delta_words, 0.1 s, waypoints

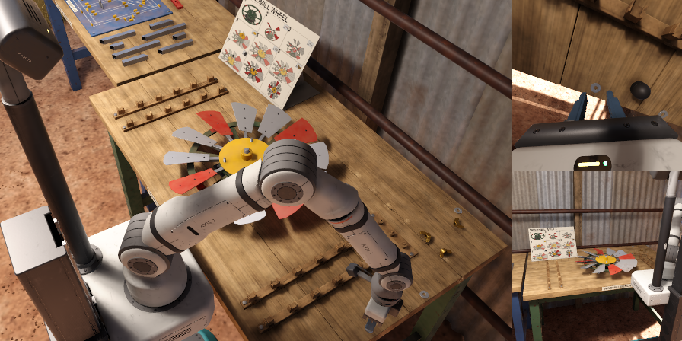R 320 1152 578, 0 100 0, 51 0 86, 36. Base. Camera 1202, 2 73 68, 100 -2 0

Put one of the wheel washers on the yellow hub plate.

R down 5 tipaway 0 B500500500
